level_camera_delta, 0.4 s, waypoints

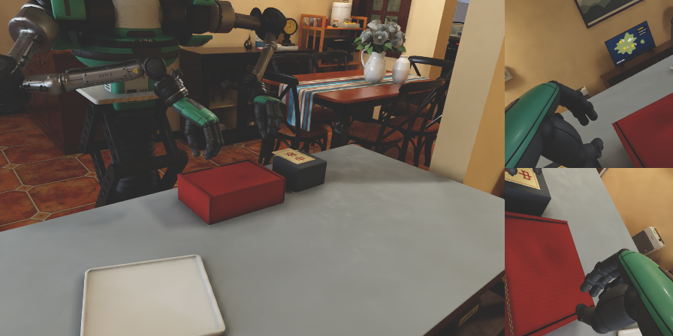R -99 348 928, 3 100 -5, 99 -4 -14, 17, tips 15 32 124, 21 62 125, 4 64 125, -12 63 122, -27 66 109. L 65 345 1105, 9 79 -61, -45 58 68, 25, tips 16 -27 123, 23 -67 125, 6 -68 125, -10 -40 65, -22 -39 59. Base. Camera 503, 2 38 92, 100 -6 0

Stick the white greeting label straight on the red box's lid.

R502482474499463503484t501507498i500496499m500497499r500500500l500500500 L504517584482481474497t500498500i500503499m500503499r500500499l501500500 B500500500
